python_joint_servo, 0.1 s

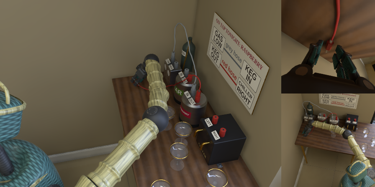R joints 100 8 74 50 -50 -65 130, 988 132 41, 5 50 -87, -99 11 0, 42. Torso joints 443. Base. Camera -120 -683 1139, 61 43 -66, 58 -82 0
arm.servo_j([1.743, 0.144, 1.291, 0.872, -0.879, -1.128, 2.262])
arm.gripper.move(0.042)
torso.move(0.443)
base.move(0.000, 0.000, 0.000)

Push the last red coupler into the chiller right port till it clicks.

arm.servo_j([1.730, 0.145, 1.283, 0.875, -0.879, -1.111, 2.254])
